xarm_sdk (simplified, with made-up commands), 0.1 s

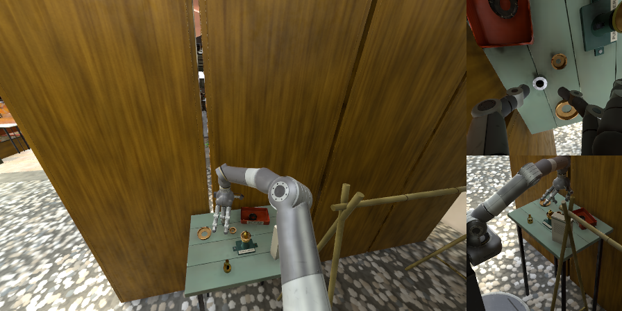R 710 84 81, -4 1 -100, -94 33 4, 55, tips 0 -41 176, 30 125 157, 0 37 178, -30 124 157. Base. Camera 32 143 776, 90 -14 -42, -15 -99 0
arm.set_servo_cartesian([710.3, 84.3, 81.2, 177.8, 0.0, -109.2])
arm.set_gripper_position(304)
arm.move_thumb(0.0, -40.6, 175.7)
arm.move_index(30.3, 124.6, 157.0)
arm.move_middle(0.0, 37.2, 177.8)
arm.move_ring(-30.3, 124.1, 157.2)
base.move(0.0, 0.0, 0.0)

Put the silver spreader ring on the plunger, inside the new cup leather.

arm.set_servo_cartesian([720.8, 89.5, 64.0, 178.3, 0.0, -106.4])
arm.set_gripper_position(306)
arm.move_thumb(0.0, -40.1, 175.6)
arm.move_index(30.3, 123.9, 157.6)
arm.move_middle(0.0, 37.3, 177.8)
arm.move_ring(-30.3, 124.5, 156.9)
base.move(0.1, 0.0, 0.0)
